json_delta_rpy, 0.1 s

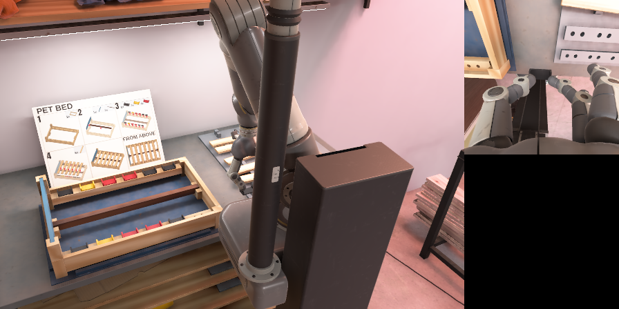R 378 -12 124, -12 -1 -99, 9 -100 -1, 23, tips 0 -24 176, 30 95 176, 0 22 178, -30 94 176. Base. Camera -590 444 919, 78 -32 -54, -36 -93 3

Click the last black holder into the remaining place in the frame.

{"arm": {"position": {"x": -3.7, "y": 23.3, "z": 2.7}, "grip": 0.06}}
